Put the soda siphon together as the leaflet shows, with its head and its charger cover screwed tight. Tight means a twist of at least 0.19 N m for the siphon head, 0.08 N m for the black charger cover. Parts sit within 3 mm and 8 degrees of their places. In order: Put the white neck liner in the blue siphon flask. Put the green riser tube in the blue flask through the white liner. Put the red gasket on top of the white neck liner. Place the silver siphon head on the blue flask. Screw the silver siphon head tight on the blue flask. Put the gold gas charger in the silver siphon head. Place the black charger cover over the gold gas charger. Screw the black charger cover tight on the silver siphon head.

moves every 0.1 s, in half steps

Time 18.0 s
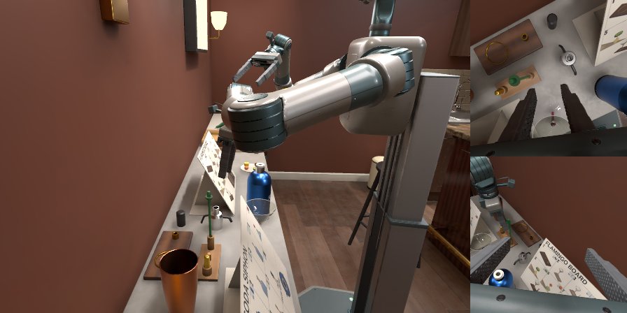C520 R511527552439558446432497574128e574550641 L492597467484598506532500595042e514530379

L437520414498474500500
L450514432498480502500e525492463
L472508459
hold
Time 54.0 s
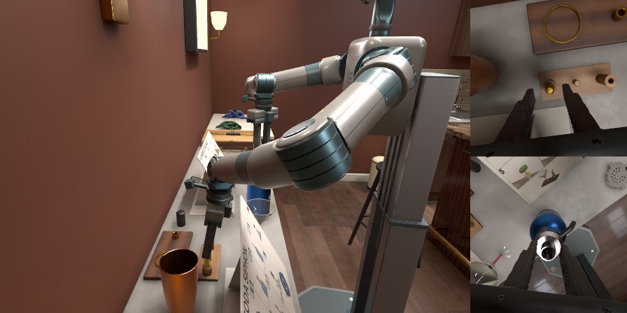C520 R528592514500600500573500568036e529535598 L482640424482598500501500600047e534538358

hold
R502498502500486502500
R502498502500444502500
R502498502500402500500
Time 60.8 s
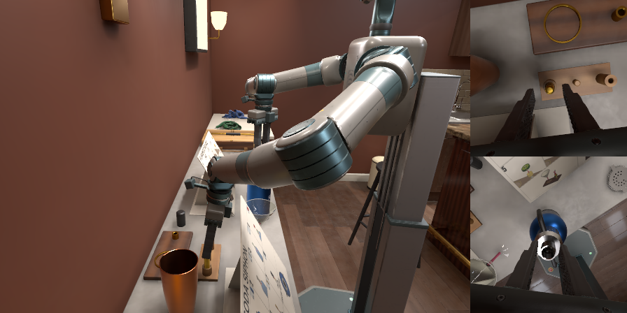C520 R528592514500600500566500575036e530536598 L482640424482598500501500600047e534538358

R502498502500384500500
R502498502500366500500
R502498502498360500500
R502498502498358500500
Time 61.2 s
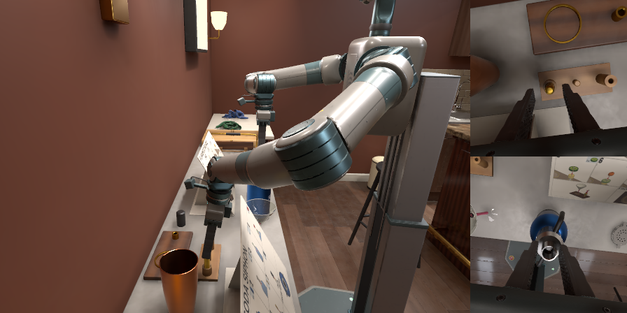C520 R528592514500600500494500600036e528531598 L482640424482598500501500600047e534538358

R502498502500358500500
R502498502500358500500
R502498502500358500500
R504500501500358500500e496474503
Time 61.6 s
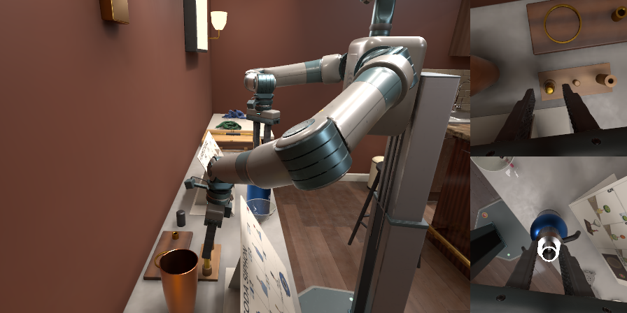C520 R528592514500600500422500563036e528528599 L482640424482598500501500600047e534538358

R505498503500358500500
R502498502498358500500
R502498502498358500500
R502498502500358500500
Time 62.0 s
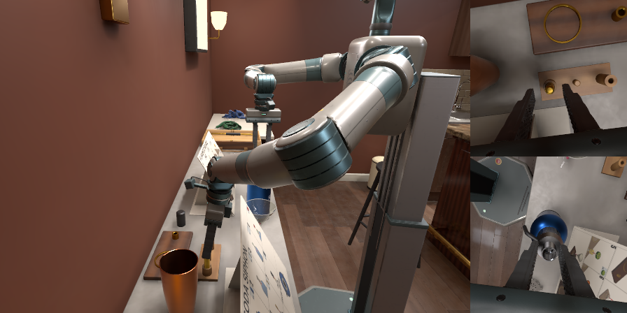C520 R528592514500600500401500484036e527523599 L482640424482598500501500600047e534537358

R502498502500358500500
R502498502500358500500e496472499
R504498501500360500500
R502498502500360502500
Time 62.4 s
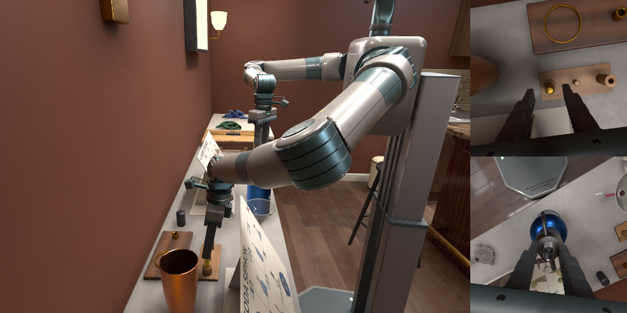C520 R528592514500600500445500416036e527519599 L482640424482598500501500600047e534538358

R504498501500358500500
R502498502500358500500
R503498504500358500500
R502498502500358500500
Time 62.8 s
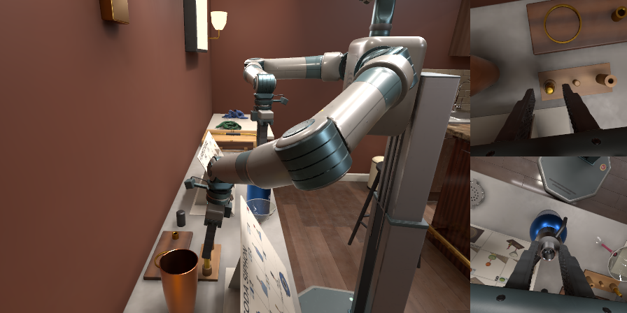C520 R528592514500600500516500401036e526516599 L482640424482598500501500600047e534538358

R502500502500358500500e498480500
R502498502500360500500
R502498502500392502500
R504498501500436502500
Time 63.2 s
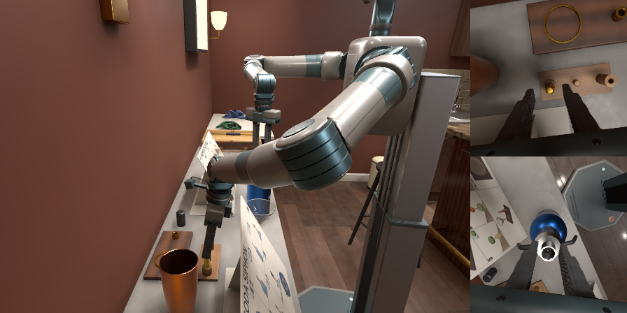C520 R528592514500600500581500442036e526513598 L482640424482598500501500600047e534538358

hold
R503498504500492500464
hold
hold
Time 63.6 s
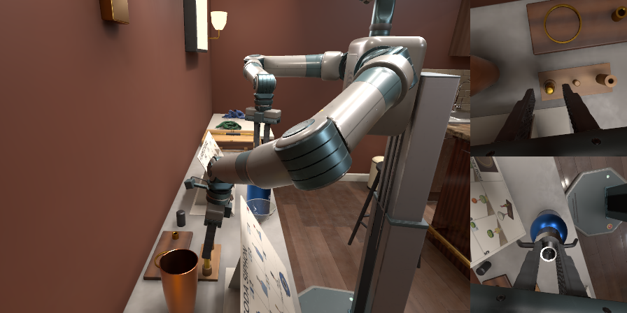C520 R527592514500600500588500452024e526513598 L482640424482598500501500600047e534538358

hold
R504498501500502500500
R504502501500512500500
R504506501500530500500
R504508501500564500500
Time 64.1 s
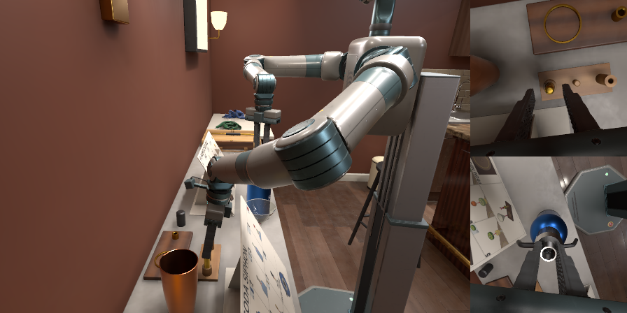C520 R528592514500600500584500446024e526513598 L482640424482598500501500600047e534538358

R504508501500598500500
R504508501500624500500
R504508501498638500500e503522506
R504508501498642500500
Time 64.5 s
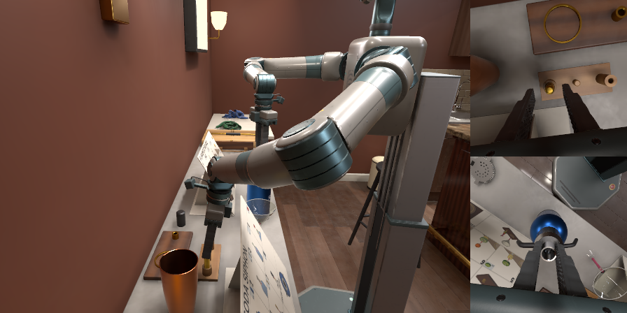C520 R528592514500600500545500410024e526516598 L482640424482598500501500600047e534538358

R504510501498642500500
R504510501498642498500
R504510501498644498500
R504510501498644498500
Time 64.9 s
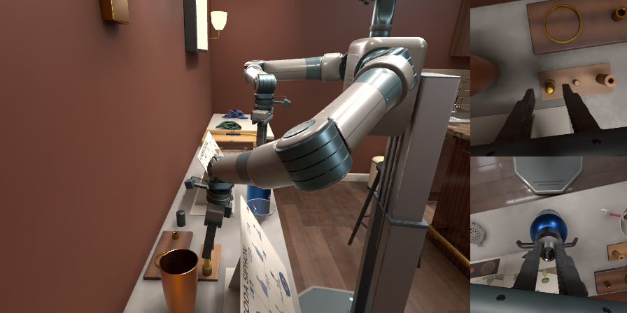C520 R528592514499600500454500411024e526519599 L482640424482598500501500600047e534538358

R504510501498644498500
R504510501498644500500
R504510501498644500500e506530501
R504510501498642500500e506530501
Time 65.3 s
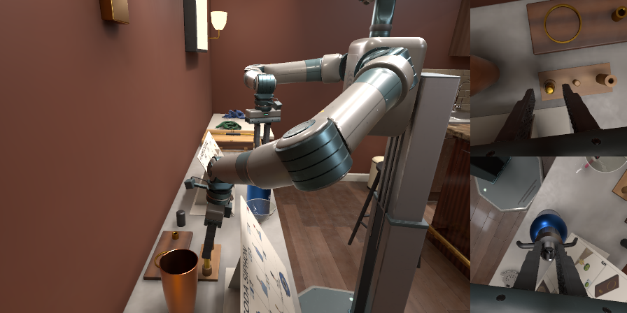C520 R528592514500600501403500475024e527524599 L482640424482598500501500600047e534538358

R504510501498642500500e507530503
R504510501498642500500e507532505
R504510501498644500500
R504510501498644500500
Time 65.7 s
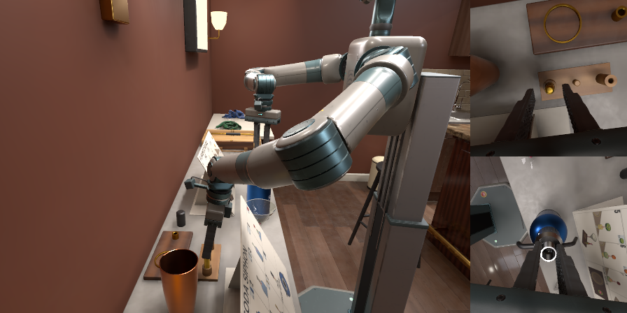C520 R527592514500600501411500546024e528527599 L482640424482598500501500600047e534538358

R504510501498644500500
R504510501498642500500
R504510501498642500500
R504510501498644500500e509532502
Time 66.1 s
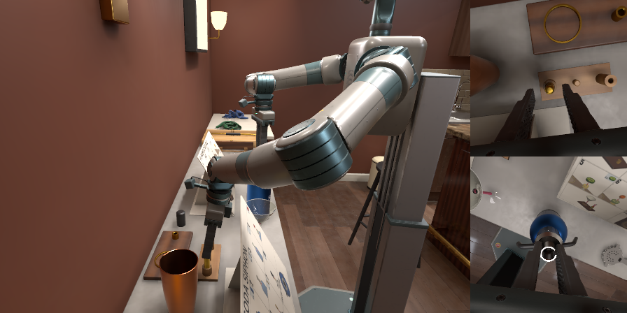C520 R527593514500600500484500599024e529533599 L482640424482598500501500600047e534538358

R504510501498644500500e510536498
R504508501500632500500e508532498
R504508501500616500500e502508502
R504508501498584500500e499488506
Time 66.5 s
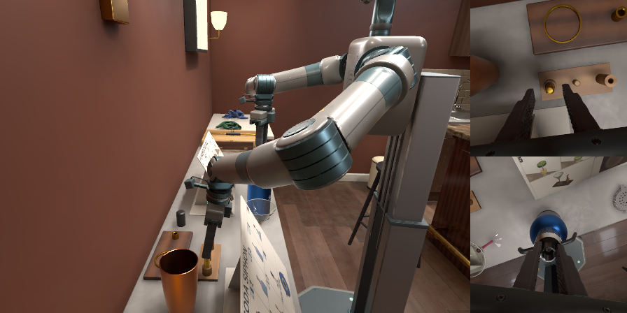C520 R527593514500600500557500582025e530536598 L482639424482598500501500600047e534538358

R504508499498548500500
hold
hold
hold
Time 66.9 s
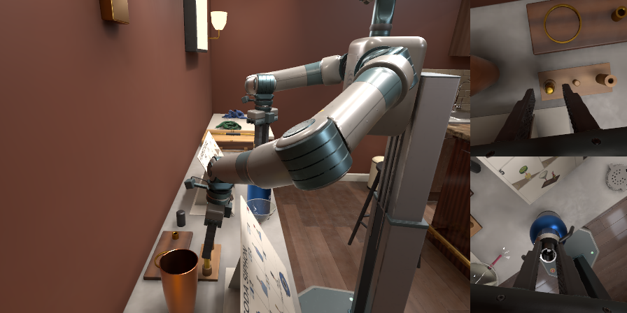C520 R527593515500600500572500569024e529534599 L482640424482598500501500600047e534538358

hold
R506510497498532500500
R506510497498558500500
R506510497498554500500
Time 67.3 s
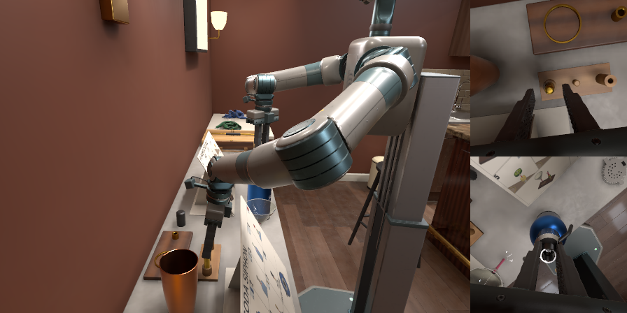C520 R528593515500600501578500562024e529535598 L482640424482598500501500600047e534538358

R502510498498534500500
hold
hold
hold
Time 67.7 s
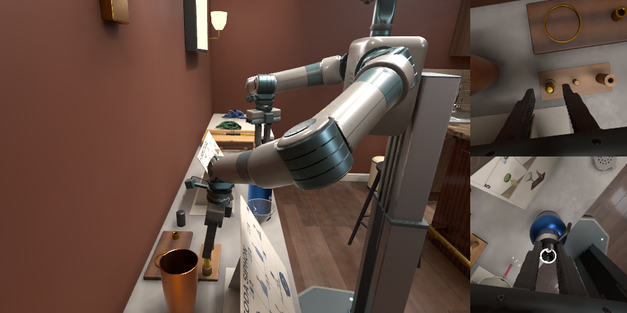C520 R528593514500600500588500547024e529536598 L482639424482598500501500600047e534538358

hold
R502506500
R504504499498504500519
R504502499
R504502499500502500500
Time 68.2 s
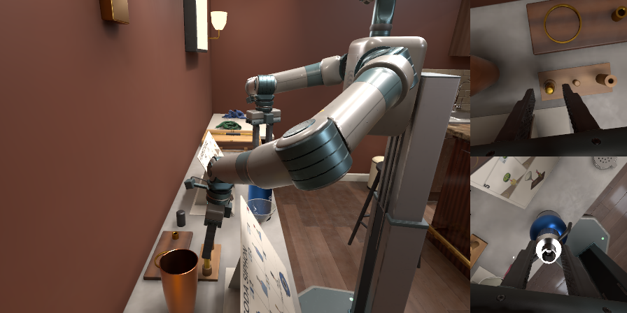C520 R528593514500600500589500546043e530536598 L482640424482598500501500600047e534538358

hold
R504492501
R505472503
R500454510498498502500
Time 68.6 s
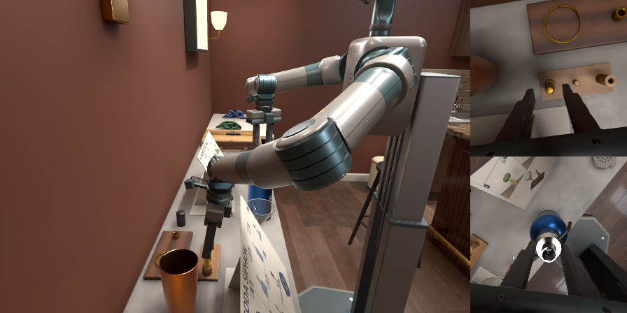C520 R529592514500600500589500546043e529536598 L482639424482598500501500600047e534538358

R488458543497486507500
R475478580498472513500
R464496609499460516500
R460506622501456518500e574482622
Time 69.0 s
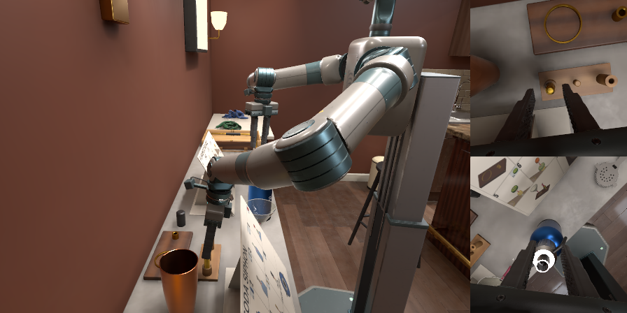C520 R525587524494600499582505557043e534531609 L482640424482598500501500600047e534538358

R459510626503456518500e581480617
R459512626506456519500e589480611 L502502502
R459512624510456519500 L500518500
R459510624512456520500 L500536502
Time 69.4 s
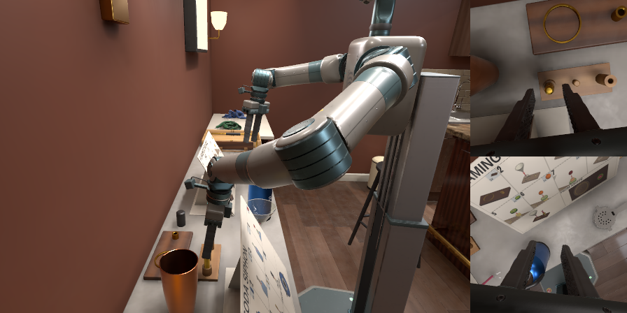C520 R518589543486599498566511574043e548528629 L482640424482598500501500600047e534538358

R459510626516456519500 L500548502
R459510628518456519500 L500548502
R459510628521458516500 L502534502
R463510623523460516500e576478555 L502516502500500500460
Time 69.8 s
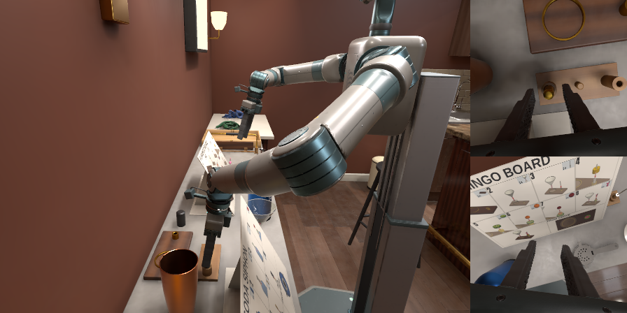C520 R509591567474597502540509591043e564525642 L481648424483598500501500600047e534542361

R469508606521466512500 L502504500500500500460
R475504582518474511500 L502500500500500500467
R485502550511484506500
R494500523
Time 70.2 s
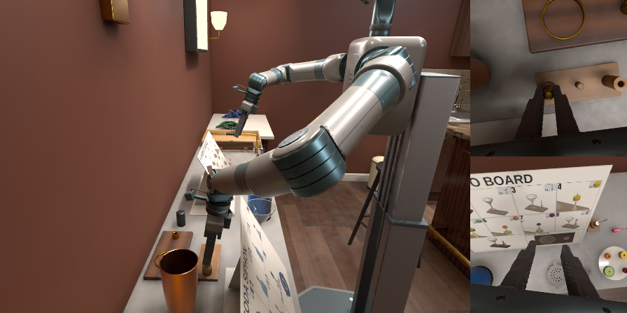C520 R504592581468594507525502597043e573523648 L482649425483598500501500600016e534543361

hold
hold
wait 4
R502500498 L500500500
hold
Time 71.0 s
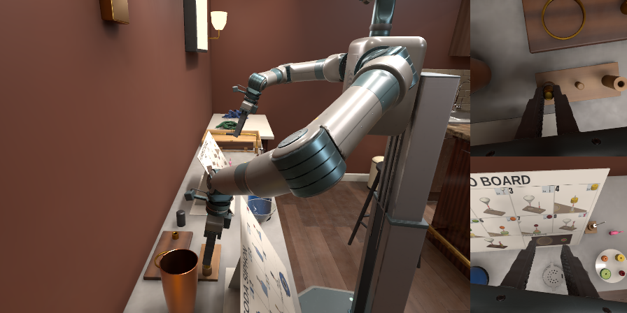C520 R504593583467594507523500597043e573523648 L482649425483599500501500600016e534543361

hold
hold
L502474500
R504498499 L502446502
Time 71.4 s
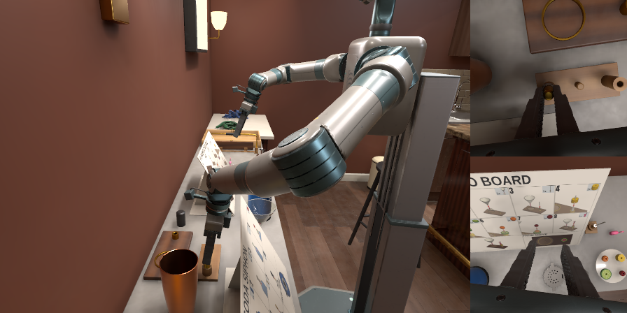C520 R503593583467594507523500597043e573523648 L481647425483598500501500600016e534542361

L503410514500506500500
L506390529500510500500
L511380547500516500500e484456499
R502498502 L518382562500518500500e475458509
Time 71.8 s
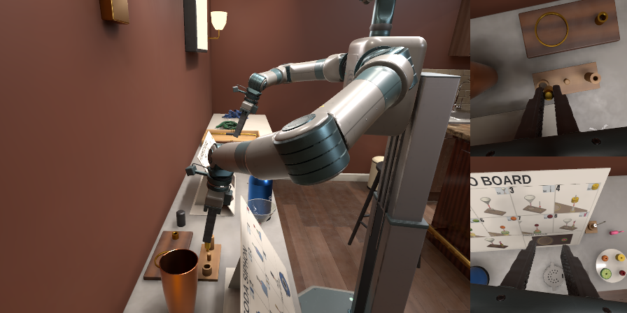C520 R504593582467594508523500597043e573523648 L482629430482598501508500600016e533536358

L531396576500520498500e467466519
L543408587500520498500
L555420595500522498500
L559424597500522500500
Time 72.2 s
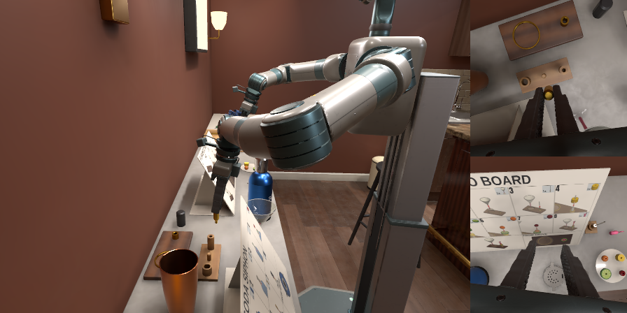C520 R504593583467594507523500597043e573523648 L489614445483598503520500598016e528531362

L562428598500520500500
L564428600500520500500e441488564
L564430600500520498500e437484573
L564430600500520498500e434482582
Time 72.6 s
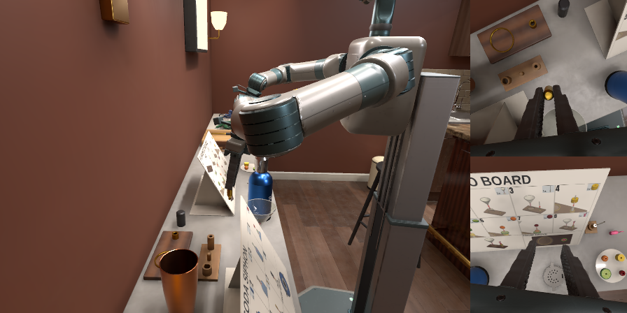C520 R504593583467594507523500597043e573523648 L499602462483598505531500595016e518530372

L564430600500520498500e434482592
L564430600500522500500e435478598
L564430600500522500500
L564430598500520500500
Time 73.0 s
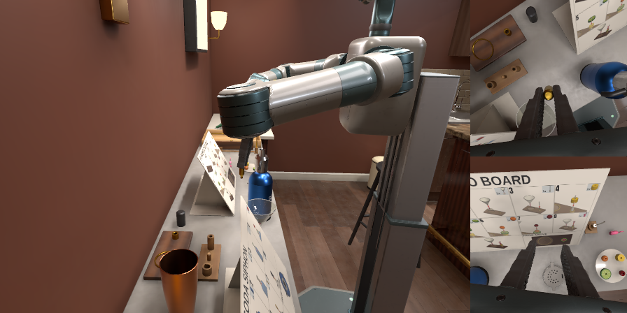C520 R504593583467594507523500597043e573523648 L508591477484598507541501591016e507526388

L564430598500520500500
L564430598502520500500
L564430598502522498500e459454626
L563432596500520498500e466454629
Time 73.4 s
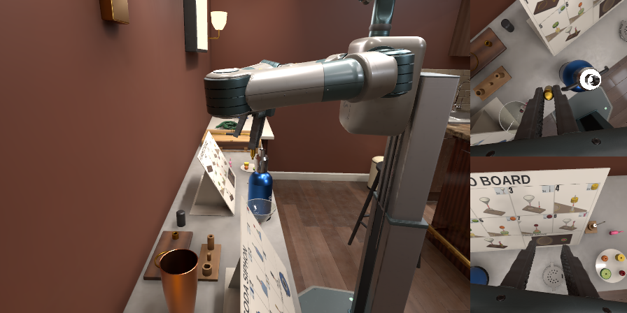C520 R504593583467594507523500597043e573523648 L519578496485598509553500585016e498520409

L554440581500518500500e474458609
L543454563500514500500e486468588
L527472536
L513484516
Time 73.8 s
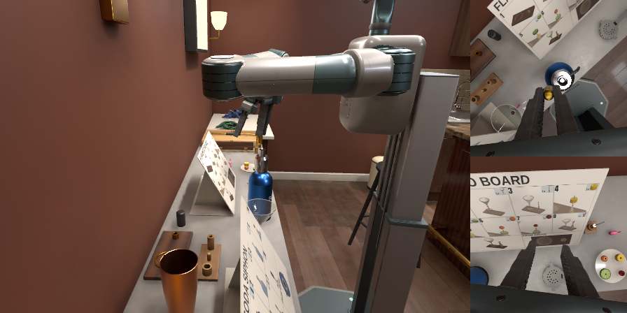C520 R504593583467594507523501597043e573522648 L526571507486599510560501580016e495513426

hold
hold
hold
hold
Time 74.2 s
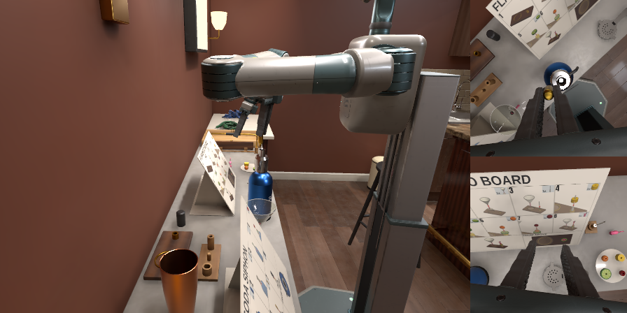C520 R504593583467594507523500597043e573522648 L526571507486599510560500580016e494513427

L512506518
L517514535
L520520539
L516522531
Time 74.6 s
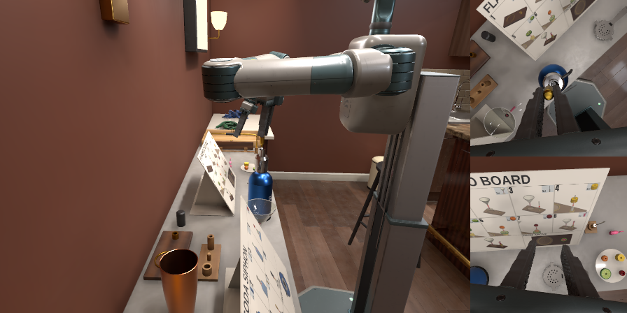C520 R504593583467594507523500597043e573522648 L528573512486599510560501580016e494515433

L510524519
L505528505
L504528499
L504528497
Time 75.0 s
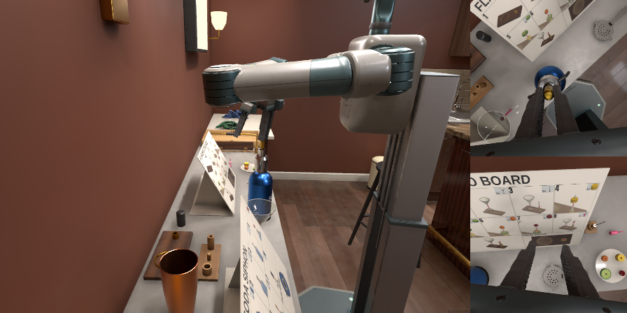C520 R504593583467594507523500597043e573522648 L529578514486599510560500580016e494519435

L504528497
L502528498
L502520498
hold
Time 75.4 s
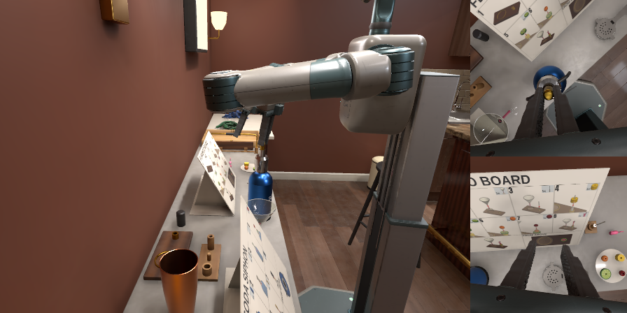C520 R504593583467594507523500597043e573522648 L529583514486599510560500580016e495523435

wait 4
L503498495
hold
hold
hold
